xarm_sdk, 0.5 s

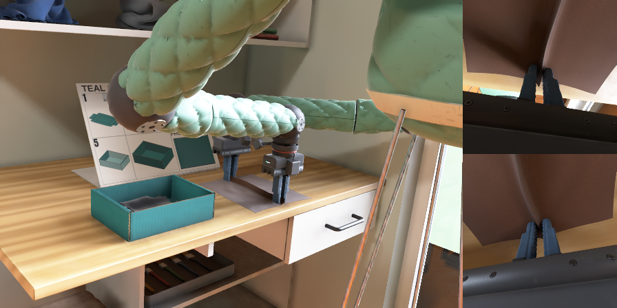R 755 -337 813, 0 0 -100, 17 98 0, 11. L 546 -300 813, 0 0 -100, -17 -99 0, 12. Base. Camera -83 670 1221, 62 -74 -25, -75 -65 7
right.set_servo_cartesian([755.3, -336.9, 813.4, 179.8, 0.0, 170.0])
right.set_gripper_position(87)
left.set_servo_cartesian([545.9, -300.5, 813.3, -180.0, 0.0, -9.9])
left.set_gripper_position(90)
base.move(0.0, 0.0, 0.0)

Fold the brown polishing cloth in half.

right.set_servo_cartesian([755.7, -337.2, 817.4, 179.8, 0.0, 170.0])
right.set_gripper_position(41)
left.set_servo_cartesian([546.3, -300.7, 816.7, -180.0, 0.0, -9.9])
left.set_gripper_position(44)
